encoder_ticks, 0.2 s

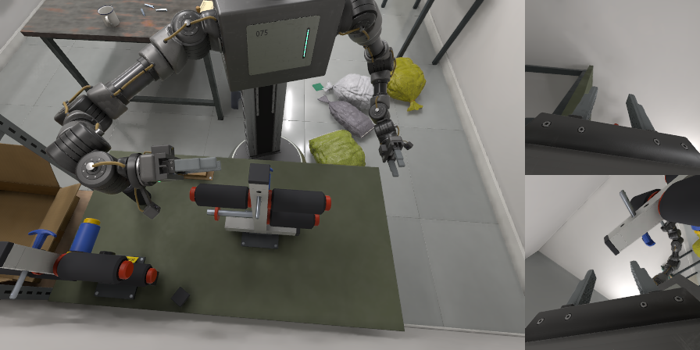R joints 63 62 -37 100 -40 47 14, 534 -260 452, 13 99 -1, -42 4 -91, 62. L joints -20 42 -15 102 19 20 -58, 480 385 57, 95 -28 14, -16 -5 99, 52. Torso joints 735. Base. Camera 794 -220 884, -44 11 -89, 23 97 0
2764,2754,1631,3190,1597,2587,2202,62,1826,2522,1877,3210,2265,2276,1384,52,735,0,0,2048

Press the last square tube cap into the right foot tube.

2875,2712,1567,3125,1475,2510,2287,62,1826,2522,1877,3209,2265,2276,1384,52,735,0,0,2048
